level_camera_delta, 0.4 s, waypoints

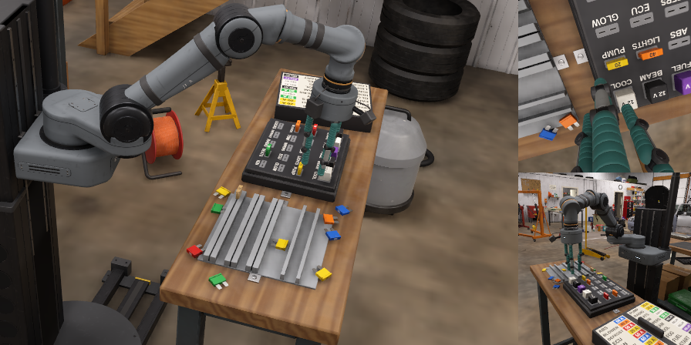R 228 834 1315, -4 100 1, -22 -2 98, 45. Base. Camera 927, 6 55 83, 99 -11 0

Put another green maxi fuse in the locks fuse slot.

R417511384499527499500
